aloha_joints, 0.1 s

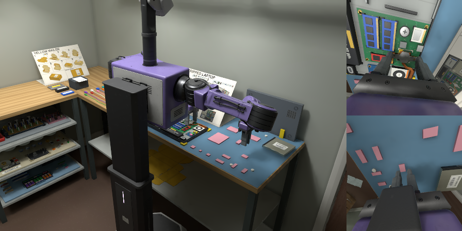R joints 101 98 57 129 -79 -89 -25, 341 -380 82, 0 0 -100, 100 -9 0, 18. L joints 89 18 66 101 -74 -78 11, 414 11 42, 0 0 -100, 100 -9 0, 63. Torso joints 843. Base. Camera -841 -836 840, 70 55 -45, 62 -78 1
[1.553, 0.317, 1.148, 1.758, -1.285, -1.361, 0.185, 0.67, 1.770, 1.708, 0.998, 2.259, -1.383, -1.545, -0.429, 0.19, 0.843, 0.000, 0.000, 0.000]

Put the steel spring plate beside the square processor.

[1.546, 0.314, 1.143, 1.751, -1.293, -1.354, 0.181, 0.57, 1.770, 1.706, 0.997, 2.257, -1.383, -1.544, -0.429, 0.19, 0.843, 0.000, 0.000, 0.000]
